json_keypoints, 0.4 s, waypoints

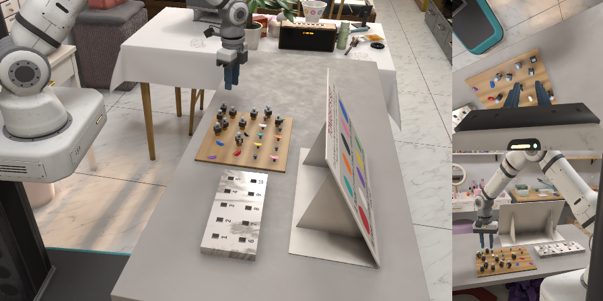R 528 321 139, 0 0 -100, 42 91 0, 31. Base. Camera 606 -848 699, -6 82 -57, 100 9 1
{"arm": {"points": [528.4, 321.4, 259.2, 517.5, 298.0, 139.2, 539.1, 344.5, 139.2]}, "base": [0.0, 0.0, 0.000]}

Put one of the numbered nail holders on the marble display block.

{"arm": {"points": [531.7, 338.5, 220.5, 519.8, 316.0, 100.4, 543.2, 361.7, 100.5]}, "base": [-0.1, 0.0, 0.000]}
